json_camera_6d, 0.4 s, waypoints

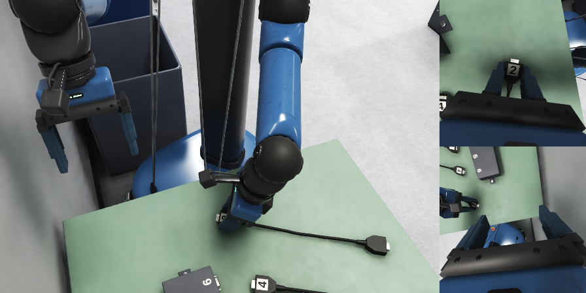R -184 10 585, 10 82 56, -95 25 -19, 94. L 17 143 781, -33 55 77, 18 -76 62, 33. Camera 714, 0 -63 -77
{"right": {"position": [-0.184, 0.010, 0.585], "rotation": [0.295, 0.511, -0.807, -0.950, 0.246, -0.191], "gripper": 0.094}, "left": {"position": [0.017, 0.143, 0.781], "rotation": [-0.927, -0.342, -0.155, 0.178, -0.763, 0.622], "gripper": 0.033}}

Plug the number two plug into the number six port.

{"right": {"position": [-0.184, 0.010, 0.585], "rotation": [0.295, 0.511, -0.807, -0.950, 0.246, -0.191], "gripper": 0.094}, "left": {"position": [0.022, 0.144, 0.744], "rotation": [-0.943, -0.246, -0.223, 0.053, -0.775, 0.630], "gripper": 0.000}}
